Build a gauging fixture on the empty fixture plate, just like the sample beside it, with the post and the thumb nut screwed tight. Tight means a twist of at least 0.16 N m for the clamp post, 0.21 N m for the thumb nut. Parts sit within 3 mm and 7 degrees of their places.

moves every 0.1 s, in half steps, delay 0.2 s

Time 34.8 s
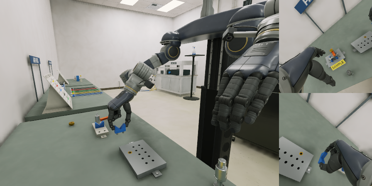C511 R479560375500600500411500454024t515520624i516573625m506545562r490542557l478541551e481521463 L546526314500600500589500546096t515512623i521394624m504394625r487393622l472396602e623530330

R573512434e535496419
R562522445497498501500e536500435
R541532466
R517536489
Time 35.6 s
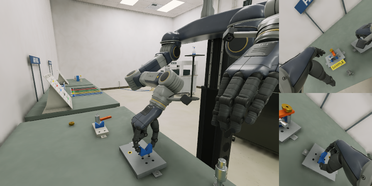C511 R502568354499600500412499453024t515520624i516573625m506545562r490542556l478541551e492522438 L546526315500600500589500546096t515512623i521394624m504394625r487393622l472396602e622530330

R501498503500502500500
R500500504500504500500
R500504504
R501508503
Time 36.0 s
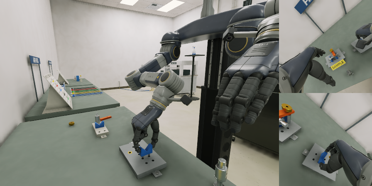C511 R502568354500600500411499454024t515520624i516573625m506545562r490542556l478541551e492522438 L546526314500600500589500546096t515512623i521394624m504394625r487393622l472396602e623530330

R501508503
R501508503
R501508503
R501510503
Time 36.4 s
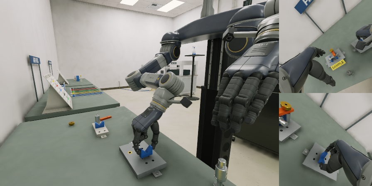C511 R502570354500600500411500455024t515520624i516573625m506545562r490542556l478541551e492523438 L546526314500600500589500546096t515512623i521394624m504394625r487393622l472396602e623530330

hold
R501502503
hold
hold
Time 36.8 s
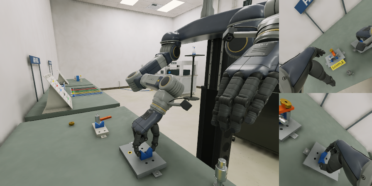C511 R502572354499600500411499455024t515520624i516573625m506545562r490542556l478541551e493523439 L546526315500600500589500546096t515512623i521394624m504394625r487393622l472396602e623530330

Rt501510498i500490498r500501500
R501500503500502500500t500503500i500497500r500501500
Rt500499500i500501500r500499500
R500500504500500500500t500498500i501502500r500499500
Rt500497500i500503500
R499496502t500496500i500504500
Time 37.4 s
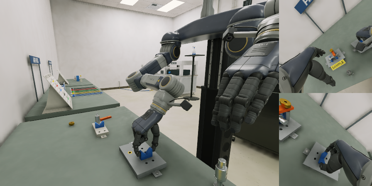C511 R502572354499600500411499455026t515519624i515575625m506545562r490543556l478541551e493524438 L546526314500600500589500546096t515512623i521394624m504394625r487393622l472396602e623530330

R499478502t500495500i500505500m500499505r500500503l500500503
R497460507m500499506r500499504l500499503
R476462529i500502500m500500507r500498507l501498506e475486525
R452474552m500500506r500499505l500499504e463492552
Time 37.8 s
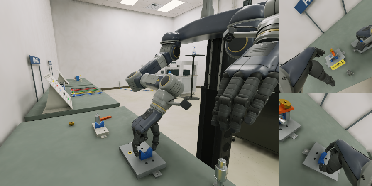C511 R502571354500600500411500455033t515514624i515579625m506544564r490542557l478541552e493523438 L546526314500600500589500546096t515512623i521394624m504394625r487393622l472396602e623530330

R435482569500498500500m500500505r500500504l500500503e463500574
R430488576r500500502l500500502e468504584
R430490576m500500502r500500502e473504586
R433492575e480502586
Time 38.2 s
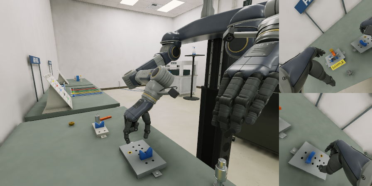C511 R493564364499600500411499455035t515512624i515581625m506544572r490540564l478540557e486522449 L546526314500600500589500546096t515512623i521394624m504394625r487393622l472396602e622530330

R431492574l500500501e486500587
R430492576e492498587
R430494576e497496587
R428494575e502494584
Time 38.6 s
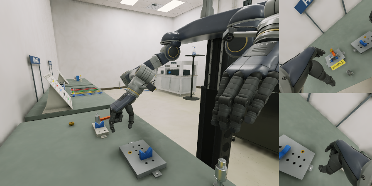C511 R479563378499600499411499454035t515512624i515581625m506544574r490540566l478540559e481522469 L546526315500600500589500546096t515512623i521394624m504394625r487393622l472396602e623530330

R429496578e508494580
R430496576l501499500e512492575
R430500576e516492570
R432506572501500498500e519494563
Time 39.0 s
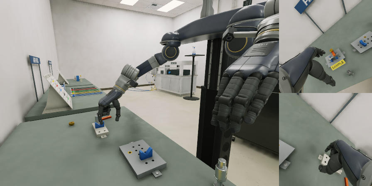C511 R461561397500600500411499454035t515512624i515581625m506544574r490540566l478540559e482521488 L546526315500600500589500546096t515512623i521394624m504394625r487393622l472396602e623531330

R449526553e520504542
R470544533500500500500e519514524
R488546515
R498536506
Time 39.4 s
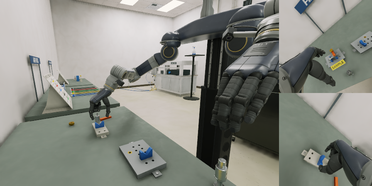C511 R447564412500600500411500454035t515512624i515581625m506544574r490540566l479539559e486521501 L546526315500600500589500546096t515512623i521394624m504394625r487393622l472396602e623530330

R502520501
hold
hold
hold
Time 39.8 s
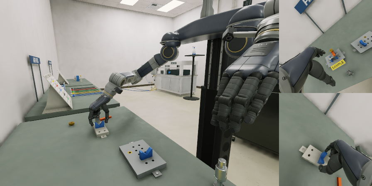C511 R445572414500600500411500454035t515512624i515581625m506544574r490540566l479539559e489524503 L546526315500600500589500546096t515512623i521394624m504394625r487393622l472396602e623530330

R503500499t500505500i499495500
R503500499499500502500
Rt500505500i500495500
Rt500504500i500495500
Rt500504500i500495500
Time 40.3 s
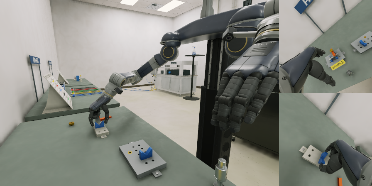C511 R445572413500600500411500454032t515515624i515578625m506544574r490540566l479539559e489524503 L546526315500600500589500546096t515512623i521394624m504394625r487393622l472396602e623530330

Rt500504500i500498500
Ri501496499
Rt500508499i501491499m500500497r500500498l500501498
Rt501512498i502487498r500500497
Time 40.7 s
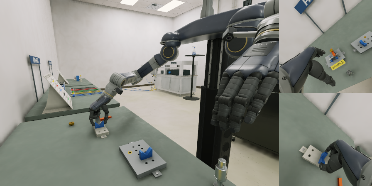C511 R445572413499600500411499454026t515518625i515575626m506544574r490540566l479539559e489524503 L546526315500600500589500546096t515512623i521394624m504394625r487393622l472396602e623531330

R502498501i501488498m500500497l501500497
R502494501t501514497i501486497m500500497r500500497l501500498
R502488501m500500497r500500497l500500498
R502472501m500500497l500500498
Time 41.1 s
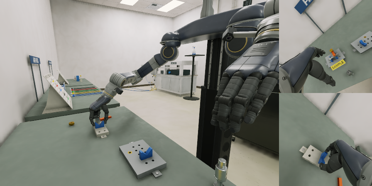C511 R445572413500600500411500454024t515519624i515573625m506544571r490540563l479539557e489524503 L546526315500600500589500546096t515512623i521394624m504394625r487393622l472396602e623531330

R508458497m500500497r500500497l500500498
R532454474e478480479
R558458449m500500497r499501497l500501498e473484458
R573472434e476496439
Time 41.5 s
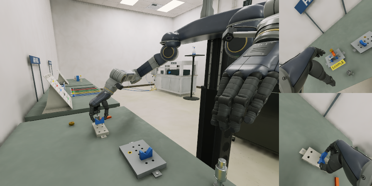C511 R446567413499600500411499454024t515519624i515573625m506544567r491540560l479539554e487523502 L546526315500600500589500546096t515512623i521394624m504394625r487393622l472396602e623530330

R579486428e481506426
R580494426500498500500m500501498r500501499l500501499e484506419
R579496428e488502414
R581498428e494502410
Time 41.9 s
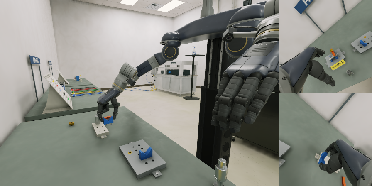C511 R463560397499600500411499454024t515519624i515573625m506544564r490541557l478541552e482521490 L546526315500600500589500546096t515512623i521394624m504394625r487393622l472396602e623530330

R581500428t501513498r500501499l500501499e502502406
R581500428e509502403
R579502428e517500406
R573512434e522502414
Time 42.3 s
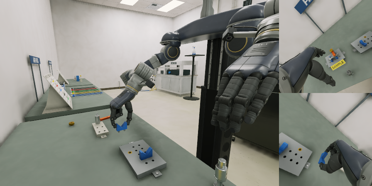C511 R480560380499600500412500453025t515519624i515573625m506545563r490542556l478542551e481522470 L546526315500600500589500546096t515512623i521394624m504394625r487393622l472396602e623530330

R564524445e525504430
R540534468
R518534487
R504522500
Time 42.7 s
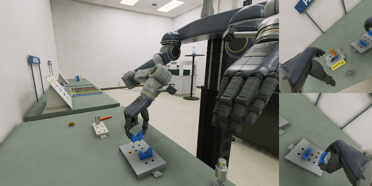C511 R495564366499600500412500453025t515519624i515573625m506545563r490542556l478542551e485522451 L546526314500600500589500546096t515512623i521394624m504394625r487393622l472396602e623531330

hold
hold
hold
hold
